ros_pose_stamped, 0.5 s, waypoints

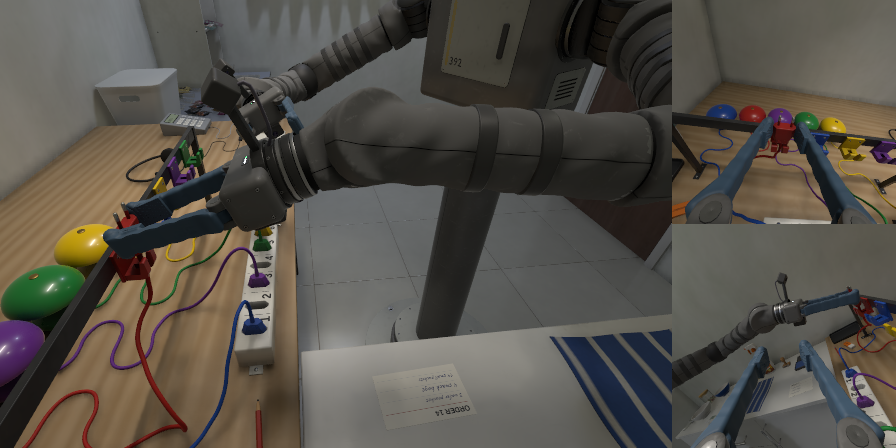R 596 54 1090, 23 97 6, 88 -19 -43, 48. L 806 161 1072, 83 -44 -34, -47 -88 0, 33. Camera 786 518 1282, -44 -69 -58, -84 54 -1
right_pose: {position: {x: 0.5958, y: 0.0535, z: 1.0901}, orientation: {x: -0.621, y: -0.294, z: -0.456, w: 0.566}}
right_gripper: {position: 0.0483}
left_pose: {position: {x: 0.8060, y: 0.1609, z: 1.0721}, orientation: {x: 0.793, y: -0.200, z: 0.558, w: 0.139}}
left_gripper: {position: 0.0333}

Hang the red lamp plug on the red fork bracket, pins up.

right_pose: {position: {x: 0.5960, y: 0.0535, z: 1.0900}, orientation: {x: -0.621, y: -0.294, z: -0.456, w: 0.566}}
left_pose: {position: {x: 0.8105, y: 0.1595, z: 1.0725}, orientation: {x: 0.793, y: -0.200, z: 0.558, w: 0.139}}
left_gripper: {position: 0.0000}
